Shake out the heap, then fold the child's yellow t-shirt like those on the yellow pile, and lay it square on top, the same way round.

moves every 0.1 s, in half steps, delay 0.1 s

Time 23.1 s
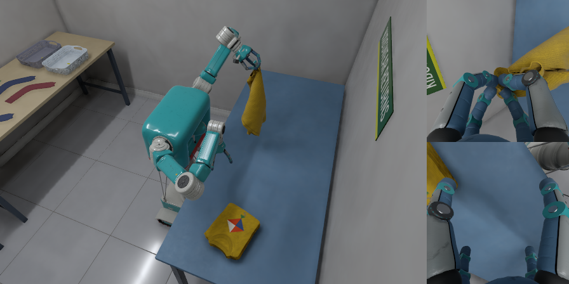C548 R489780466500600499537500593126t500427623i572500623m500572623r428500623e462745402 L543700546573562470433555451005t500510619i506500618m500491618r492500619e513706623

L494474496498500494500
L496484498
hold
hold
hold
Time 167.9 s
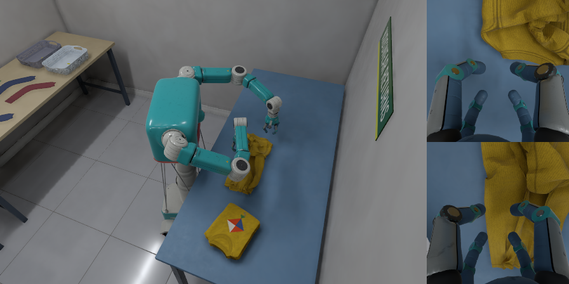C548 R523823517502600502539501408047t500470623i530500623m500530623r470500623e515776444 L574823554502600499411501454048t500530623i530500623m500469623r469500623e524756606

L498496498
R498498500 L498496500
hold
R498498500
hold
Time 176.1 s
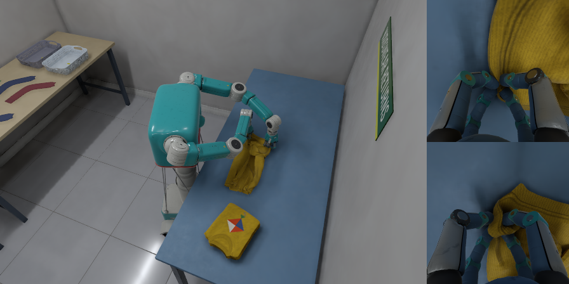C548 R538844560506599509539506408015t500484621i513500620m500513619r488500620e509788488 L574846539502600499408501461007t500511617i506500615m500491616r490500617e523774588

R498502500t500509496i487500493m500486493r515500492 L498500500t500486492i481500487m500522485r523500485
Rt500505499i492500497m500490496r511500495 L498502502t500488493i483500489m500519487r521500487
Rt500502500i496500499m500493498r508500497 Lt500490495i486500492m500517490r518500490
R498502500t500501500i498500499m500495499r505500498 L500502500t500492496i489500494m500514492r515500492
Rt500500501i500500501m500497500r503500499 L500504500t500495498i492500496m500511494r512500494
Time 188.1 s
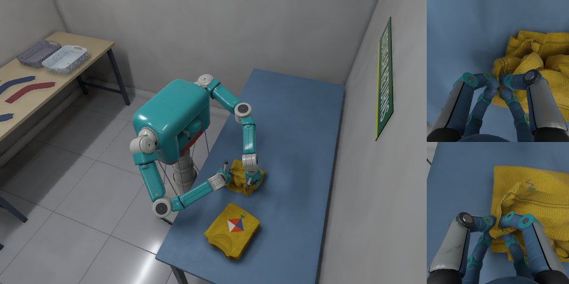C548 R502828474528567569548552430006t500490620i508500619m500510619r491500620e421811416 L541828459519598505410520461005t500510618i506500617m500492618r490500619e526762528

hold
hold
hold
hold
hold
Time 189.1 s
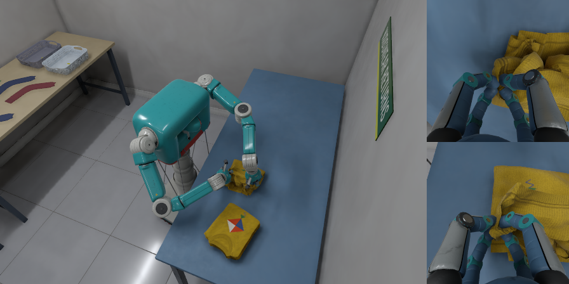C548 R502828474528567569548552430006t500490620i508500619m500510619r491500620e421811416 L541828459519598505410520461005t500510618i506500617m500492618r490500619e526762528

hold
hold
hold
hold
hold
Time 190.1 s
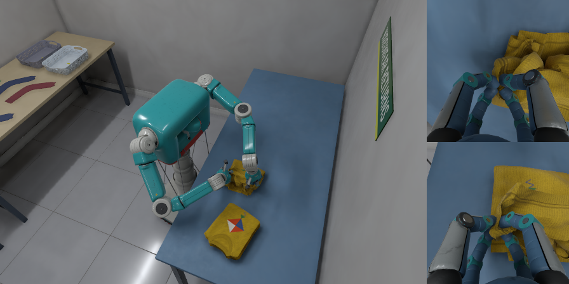C548 R502828474528567569548552430006t500490620i508500619m500510619r491500620e421811416 L541828459519598505410520461005t500510618i506500617m500492618r490500619e526762528

hold
hold
hold
hold
hold
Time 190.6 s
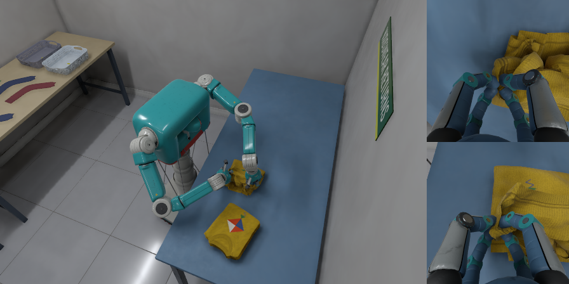C548 R502828474528567569548552430006t500490620i508500619m500510619r491500620e421811416 L541828459519598505410520461005t500510618i506500617m500492618r490500619e526762528

hold
hold
hold
hold
hold
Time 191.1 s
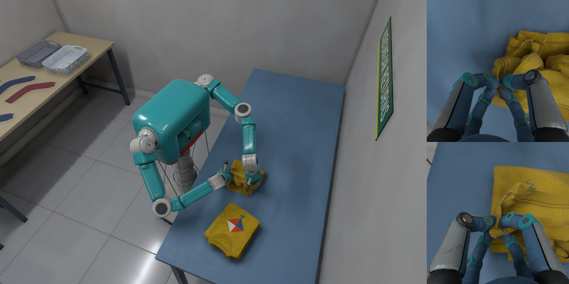C548 R502828474528567569548552430006t500490620i508500619m500510619r491500620e421811416 L541828459519598505410520461005t500510618i506500617m500492618r490500619e526762528

hold
hold
hold
hold
hold
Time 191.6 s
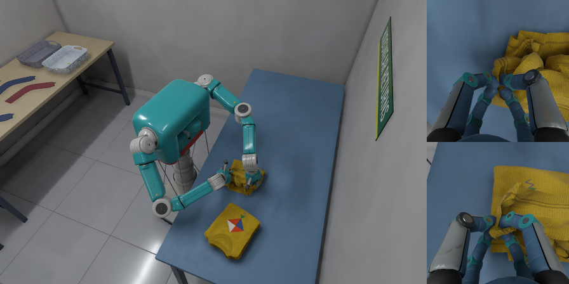C548 R502828474528567569548552430006t500490620i508500619m500510619r491500620e421811416 L541828459519598505410520461005t500510618i506500617m500492618r490500619e526762528

hold
hold
hold
R500490508 L502488508502500500500
R504480516 L506480516
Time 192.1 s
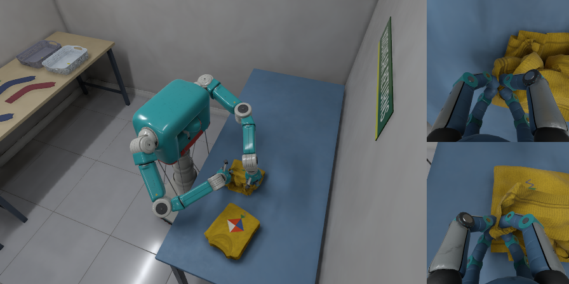C548 R502828474528567569548552430006t500490620i508500619m500510619r491500620e422811416 L541828459519598505410520461005t500510618i506500617m500492618r490500619e527762528

R508474522 L508474520502500498500
R508472526498500502500 L508472524504500498500
R510466532 L510466532506498498500
R512460540498500500500 L512462538506498498500
R516456548496500502500 L516456546506500498500
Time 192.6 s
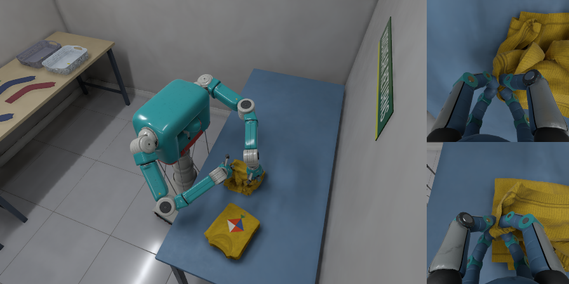C548 R505822480527568568548552429006t500490620i508500619m500510619r491500620e427809417 L543822465520598509410522462005t500510618i506500617m500492618r490500619e531758532

R520452556 L520454552508500498500
R522450562496500502500 L524452560508500496500
R522452566 L524454564510498496500
R524456570496500500500 L524456568510498498500
R526460572496500500500 L526460570510498498500
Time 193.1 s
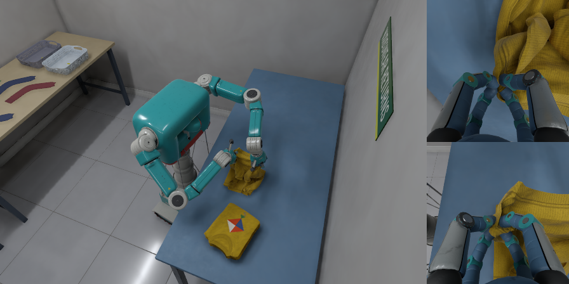C548 R510810495526570566547551427006t500490620i508500619m500510619r491500620e443803423 L549811479523596516411527463005t500510618i506500617m500492618r490500619e540749543

R526464570496500502500 L528464568508500498500
R524468566496500502500 L524470564508500498500
R520472560496500500500 L520474558508498498500
R516478552 L518478552506498498500
R516484542498500500500 L516484542504500498500
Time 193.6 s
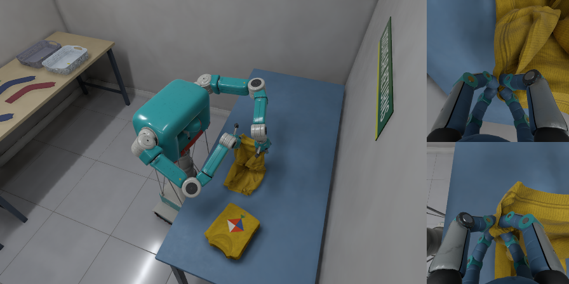C548 R517801513525573563546548426006t500490620i508500619m500510619r491500620e459795434 L556802497524594523412531465005t500510618i506500617m500492618r490500619e547743557

R514486536 L514486534504500500500
R510488532498500500500 L510490528504500500500
R506492524 L506492524504500498500
R502494514 L504494514
hold
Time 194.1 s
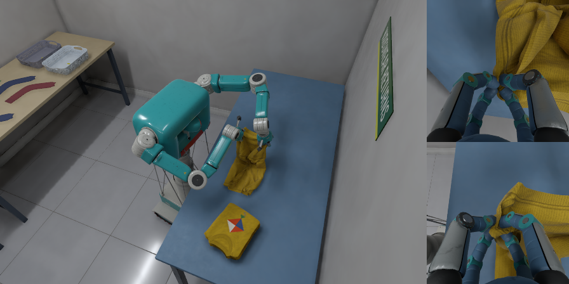C548 R521798522525574562546547425006t500490620i508500619m500510619r491500620e465791442 L560799506525593526412534466005t500510618i506500617m500492618r490500619e549740564

hold
hold
hold
hold
hold
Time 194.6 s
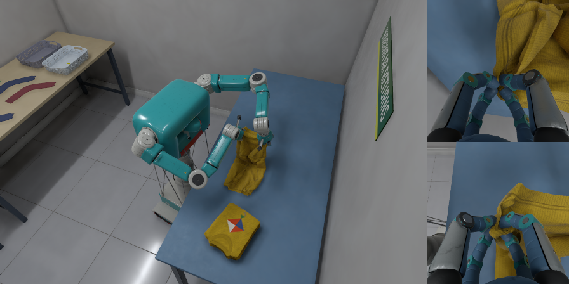C548 R521798523525574562546547425006t500490620i508500619m500510619r491500620e465791442 L560799507526593527412534466005t500510618i506500617m500492618r490500619e549740565

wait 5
R498498500
R496500494 L494500496
R492502486 L492502488
R490504480502500500500 L490504482
R490506478 L488506480498498498500
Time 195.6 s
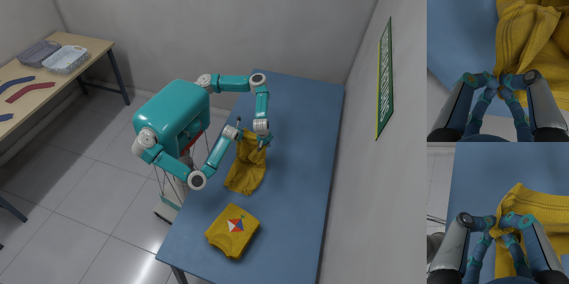C548 R520799521525574562546548425006t500490620i508500619m500510619r491500620e464791441 L559800505526593527412534466005t500510618i506500617m500492619r490500619e549741563

R488510476504500498500 L486510476
R486512472 L486512472498500498500
R484518466504500498500 L484518468
R482524464 L482524464496500500500
R482532462502500500500 L480530462494500500500
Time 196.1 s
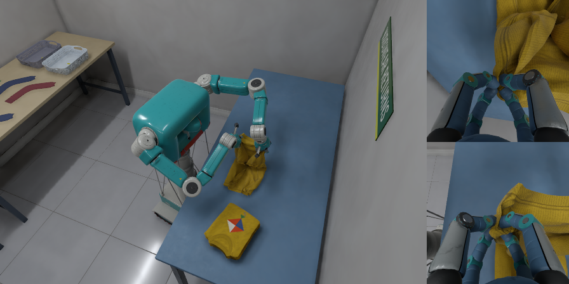C548 R517804513526572565546549426006t500490620i508500619m500510619r491500620e458797435 L556804497527593526413534465005t500510618i506500617m500492618r490500619e547743556

R482536458504500500500 L480536460494502498500
R480542458504500498500 L480542458494502498500
R480548456504500498500 L480546456494500500500
R478550456504500498500 L480548456494500500500
R480546454 L480546456494502500500
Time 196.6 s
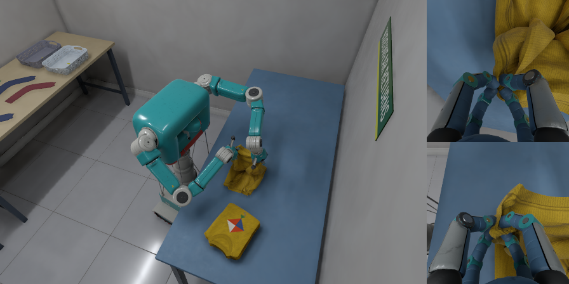C548 R512815501527569567547551428006t500490620i508500619m500510619r491500620e445805428 L551816485527594521413533464005t500510618i506500617m500492618r490500619e543751547

R480544454502500498500 L480542456494502500500
R480540458 L480538458494500500500
R482536462 L480534462494500500500
R484530464 L482530464494502500500
R486526468502500500500 L486526468494502500500
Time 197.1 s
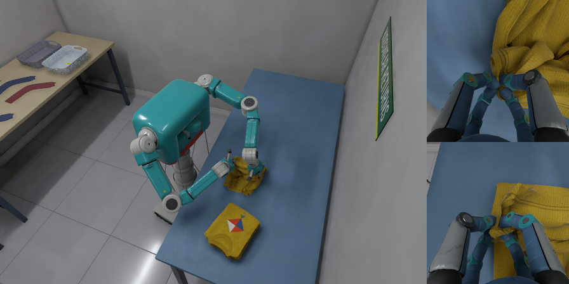C548 R507827489528568568547552429006t500490620i508500619m500510619r491500620e432811422 L546828474527595516412531463005t500510618i506500617m500492618r490500619e536759537

R486522472 L488522474494500500500
R488518476 L488518478
R490514482 L490514482498500500500
R492512484 L492510486498500500500
R494510488 L494508488498500500500
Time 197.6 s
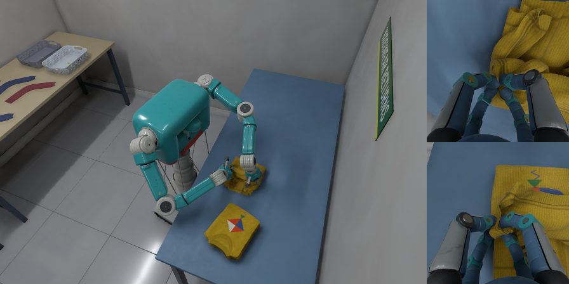C548 R504833482528567569548552429006t500490620i508500619m500510619r491500620e424813420 L543834467527596512412529462005t500510618i506500617m500492618r490500619e529764530

R496506494r533500470 L496504492
L498500498498500500500
hold
hold
hold
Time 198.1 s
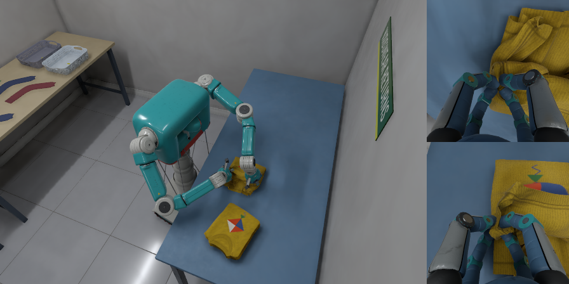C548 R504834481528567569548552429006t500490620i508500619m500510619r491500620e423813419 L543835466527596511412529462005t500510618i505500617m500492618r490500619e529765530

hold
hold
hold
R498496500
R496498496 L496498496
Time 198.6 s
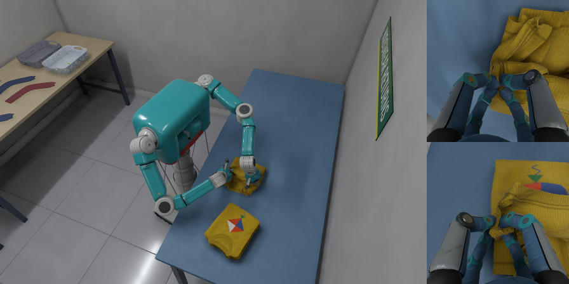C548 R504834481528567569548552429006t500490620i508500619m500510619r491500620e423813419 L543835466527596511412529462005t500510618i505500617m500492618r490500619e529765530

R494502490 L494500488
R492506484 L490504480498500500500
R490506478 L490506476
R488506476 L488508474498502502500
R488508476 L488508472496502502500
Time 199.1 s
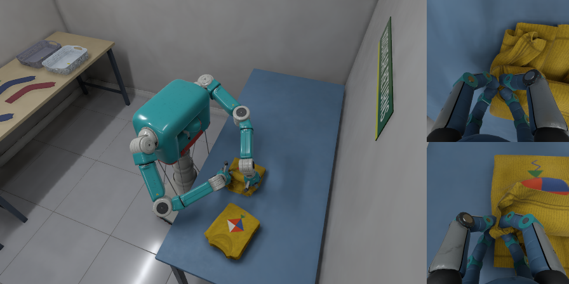C548 R502836476528567569548552429006t500490620i508500619m500510619r491500620e420813418 L540837460526596510412528462005t500510618i505500617m500492618r490500619e522767525

R490506482 L490506478
R494502488 L492502486
L496500494
R498498500
hold
